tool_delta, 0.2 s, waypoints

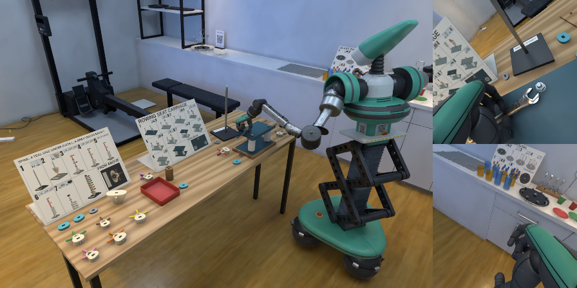R 1024 771 2127, -29 94 19, 54 -1 84, 34, tips 16 13 110, 15 80 110, 6 44 74, -10 40 66, -21 39 60. L 167 819 1576, 6 100 -8, 85 -9 -52, 3, tips 18 -33 106, 18 -58 108, 7 -45 63, -10 -43 56, -22 -41 51. Base. Camera 940, 0 49 87, 100 -1 0

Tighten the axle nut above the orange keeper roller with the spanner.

R500501500500500500501t500500500i500500500m500500500r500500499l500500499 L503498494500500500498t500494498i501506496m500501501r500500500l500500500 B500500500
